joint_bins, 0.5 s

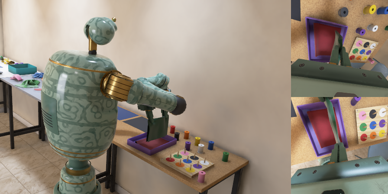R joints 77 15 -84 110 111 -139 133, 417 -49 158, 24 -20 -95, 14 -96 24, 2. L joints 67 2 -54 70 95 -116 -80, 541 -27 160, 3 -25 -97, 15 -96 25, 8. Torso joints 349. Base. Camera -631 -1246 754, 61 74 -28, 78 -62 8

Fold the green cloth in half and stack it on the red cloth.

120 138 123 130 116 127 120 6 122 116 129 111 108 153 108 10 128 128 128 128
